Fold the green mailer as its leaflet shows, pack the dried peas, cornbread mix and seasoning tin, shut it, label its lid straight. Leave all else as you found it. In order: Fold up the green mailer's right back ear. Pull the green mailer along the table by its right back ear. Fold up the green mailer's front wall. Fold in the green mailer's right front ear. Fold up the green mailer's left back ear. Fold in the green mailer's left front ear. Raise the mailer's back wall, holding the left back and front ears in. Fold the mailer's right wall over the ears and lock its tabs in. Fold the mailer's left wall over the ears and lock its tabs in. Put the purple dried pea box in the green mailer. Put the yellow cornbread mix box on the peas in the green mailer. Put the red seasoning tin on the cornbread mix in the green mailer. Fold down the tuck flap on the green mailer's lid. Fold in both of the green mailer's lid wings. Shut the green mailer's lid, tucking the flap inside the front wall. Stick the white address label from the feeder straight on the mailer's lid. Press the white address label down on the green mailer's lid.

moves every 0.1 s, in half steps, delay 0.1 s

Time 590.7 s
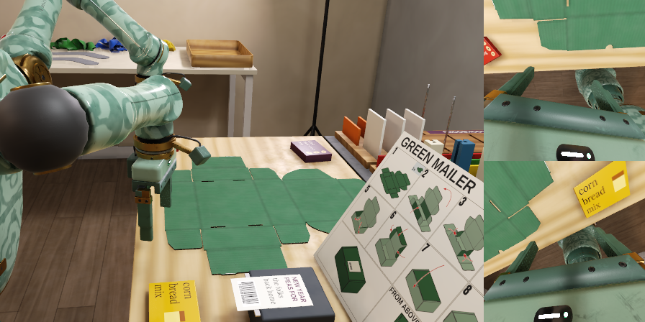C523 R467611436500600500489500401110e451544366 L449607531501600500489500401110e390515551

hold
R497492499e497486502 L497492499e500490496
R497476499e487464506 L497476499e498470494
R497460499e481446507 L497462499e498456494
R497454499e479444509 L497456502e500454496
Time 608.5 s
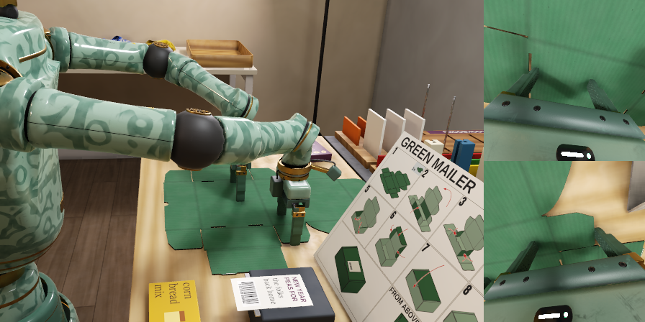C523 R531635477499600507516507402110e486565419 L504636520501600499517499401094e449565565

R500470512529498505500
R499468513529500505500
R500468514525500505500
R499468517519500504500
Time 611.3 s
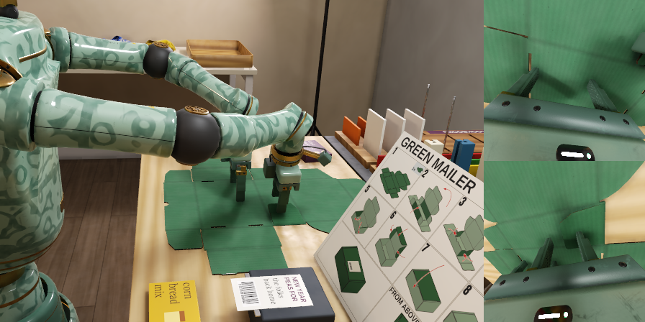C523 R527630498497598522516522404045e485564430 L504636520501600499517499401094e449565565

R513476439475500497490
R515500428475500497500
R513516435477500498473
R509516459487500499500
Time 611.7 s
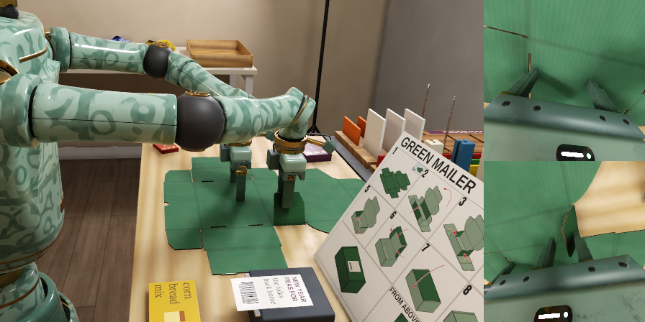C523 R530626485500600504517504401021e486561426 L504636520501600499517499401094e449565565

hold
R503502501498500501500
R501502502498500501494 L497528499
R503502501 L497514499
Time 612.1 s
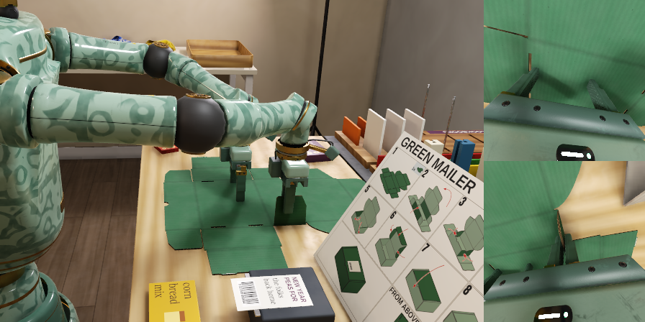C523 R530627482500600500517500401003e486561426 L504636520501600499517499401094e449565565

L498500501
R503500498 L497492499
L497486499
hold
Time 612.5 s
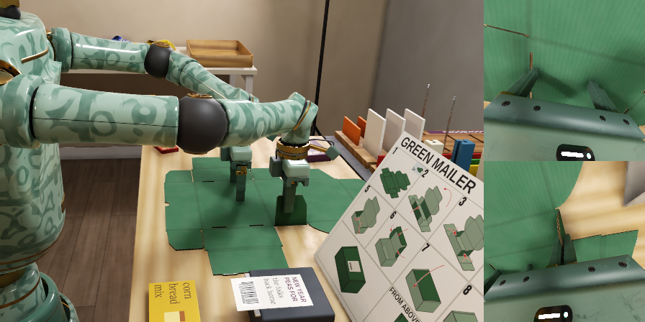C523 R531627482500600500517500401002e486561425 L504635520500600500517500401095e449564565

L500496500
L500500500
hold
hold
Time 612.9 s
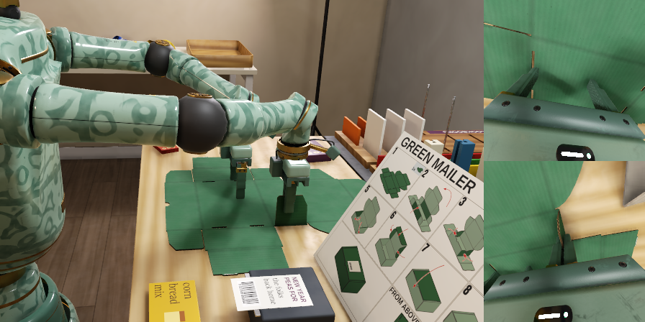C523 R531627482500600500517500401002e486561425 L504634520500600500517500401095e449563565

hold
R497502499 L497502499
hold
hold
L500502500
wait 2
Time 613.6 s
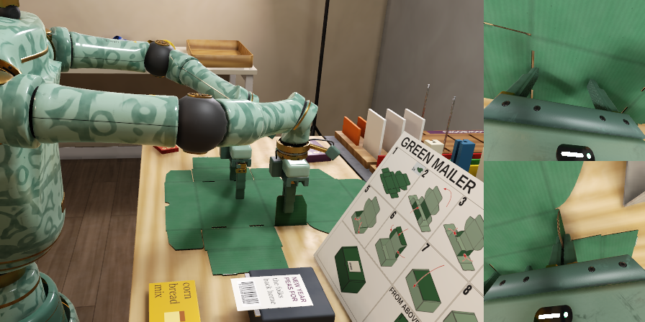C523 R531627482500600500517500401002e486561425 L504635520500600500517500401095e449564565

B496501500
B484503500
B469505500
R490502499 B458508500
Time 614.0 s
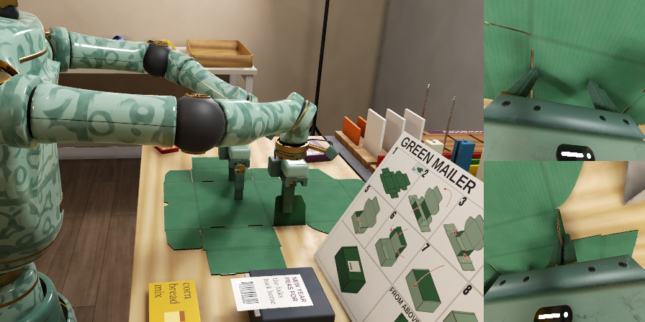C523 R527627482500600500517500401002e479560425 L500635520499600500517500401095e442564564

B455509499
B461507500
B474504501
hold
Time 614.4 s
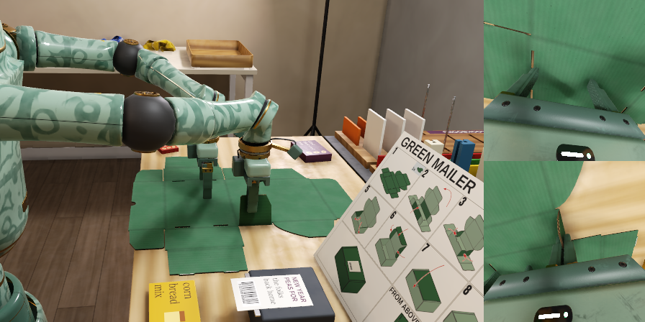C523 R507627480500600500517500401002e462561424 L481634519500600500517500401095e426564563

hold
hold
hold
hold
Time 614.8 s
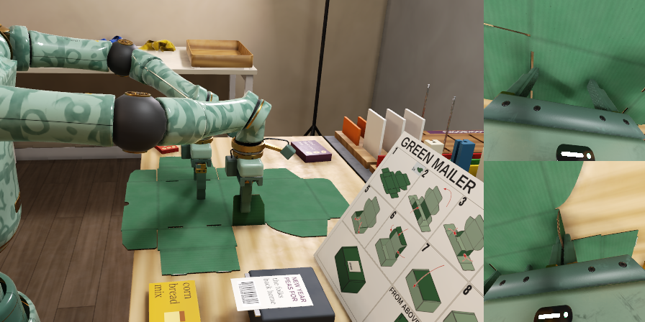C523 R507627480500600500517500401002e462561424 L480635519500600500517500401095e426564563

hold
R500498500 L500510500
R500498500500500500513 L500520500
R500496500 L499524498
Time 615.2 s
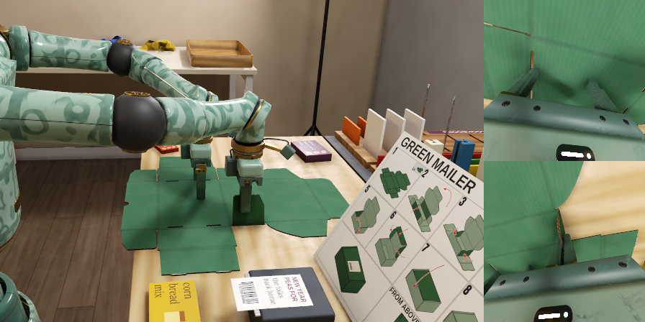C523 R507627480500600500517500401002e462561424 L480636519500600500517500401094e425565563

R494492499500500500523 L498530501
R467482490 L498530501
R437470479501494497516
R418464472502474492500
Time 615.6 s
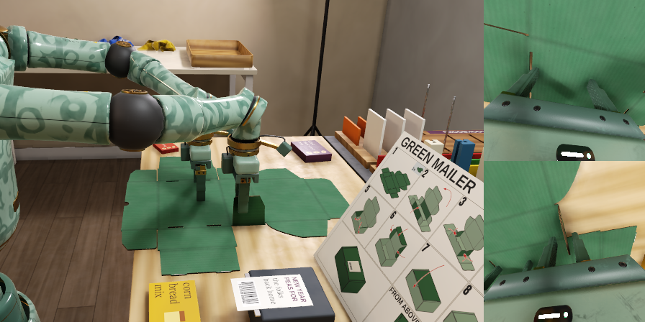C523 R502624479501600500517500402043e463557415 L480636519501600499516499401094e425565563

R406466473500452486516
R401468476501432480500
R398472478501416476518
R398484485495414470500
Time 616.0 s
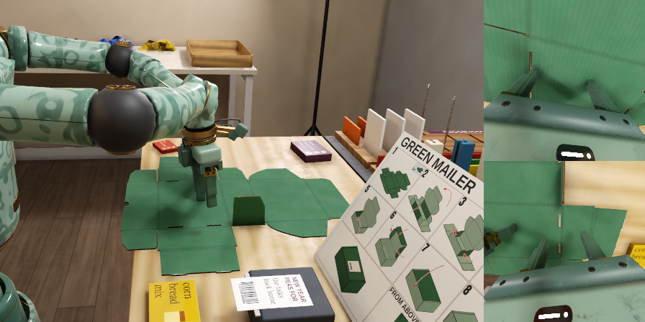C523 R481617473514599505555496417075e462552397 L480636519501600499516499401094e425565563

R402498499487416468514
R407516515474418464500
R412532526467422460508
R418540532466428458500
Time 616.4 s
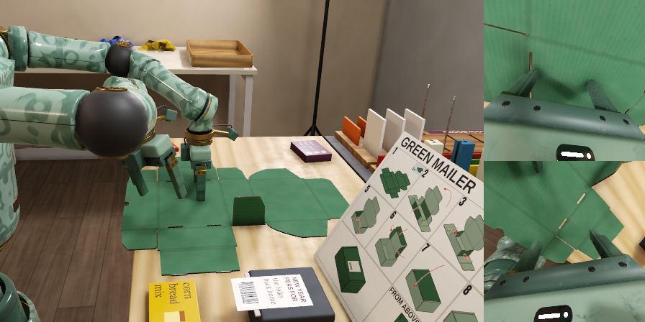C523 R459618473537593508589468467102e463552404 L480636519501600499516499401094e425565563

R430540531469436463508
R465542523478456474500
R500546514489476486500
R525548510494490494500
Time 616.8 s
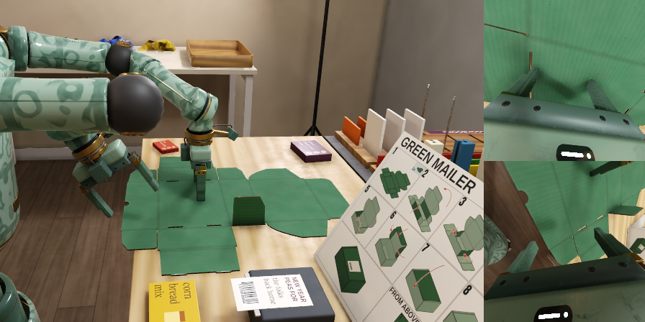C523 R447627478556582509582443511109e463556423 L480636519501600499516499401094e425565563

R535542506
R531516504
R524488504502500503500
R517474504501500509500
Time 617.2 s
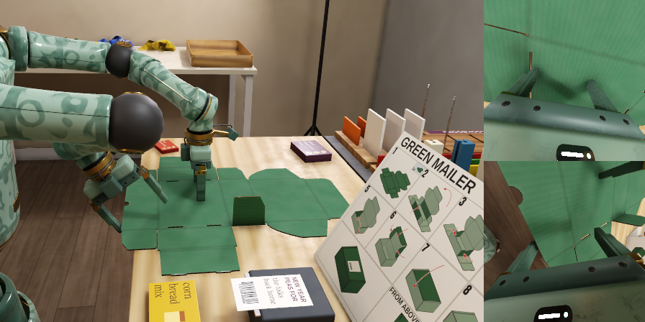C523 R453632480557582509581442514109e463559420 L480636519501600499516499401094e425565563

R516472502498500516500
R521474503495500522500
R524476504494502528500
R529478505496502531500
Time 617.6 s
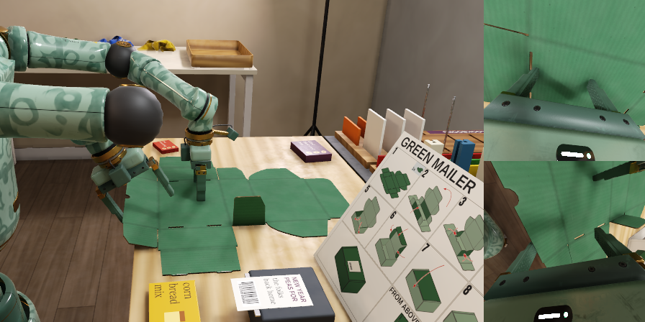C523 R455627480544590507588455516110e463554414 L480636519501600499517499401094e425565563

R533484507497500533500
R538488507496500534500
R540490507496502534500
R541494509497502533500
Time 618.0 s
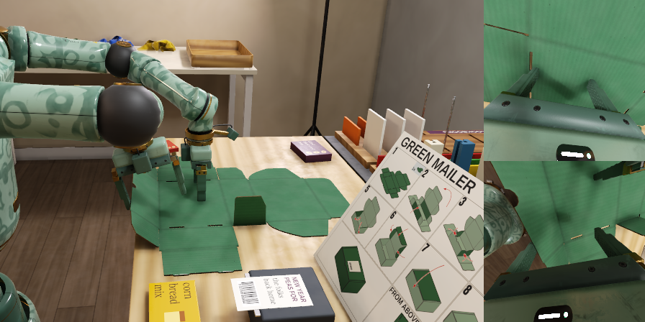C523 R461623481519598502597481517110e463554409 L480636518501600499517499402094e425565563

R543498508497502528500 L496530500
R548498507498502518500
R553498509500500507500
R550500508501500502500
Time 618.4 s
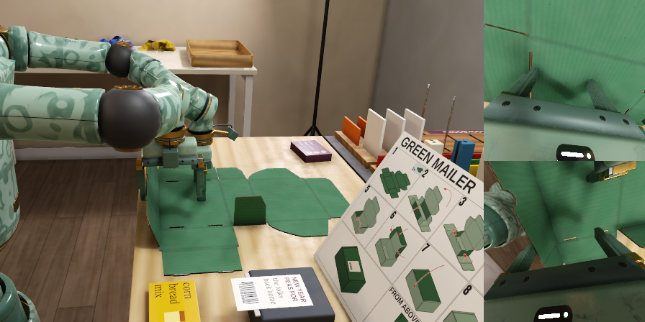C523 R469622483500600500599500517110e463555411 L480636518501600499517499402094e425565563

R542504506
R537510505
R537516505
R537520505
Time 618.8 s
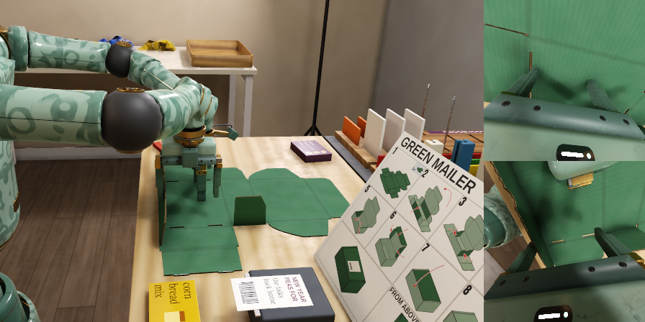C523 R478623484499600500599501517110e463557414 L480636518501600499517499402094e425565563

R534524504
R528528503
R524528504
R516518502
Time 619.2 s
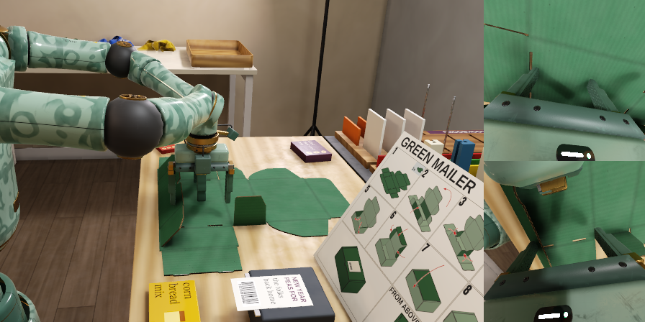C523 R483627485499600500599501517110e463561416 L480636518501600499517499402094e425565563

hold
R510512501
hold
hold
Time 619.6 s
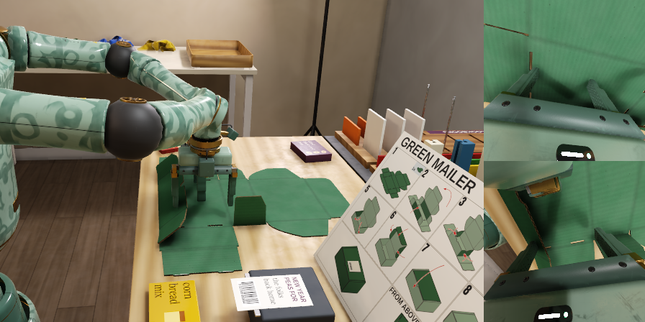C523 R484628485498600500598502517110e463561417 L480636518501600499517499402094e425565563

R487486499
R466464496
R452460493
R444462491
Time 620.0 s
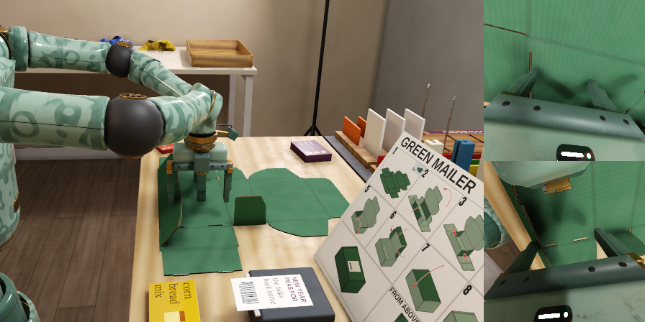C523 R479623484500600500599500517110e463557413 L480636518501600499517499402094e425565563

R441462490
R440462489
R444458469504500502500
R449458447507500503475
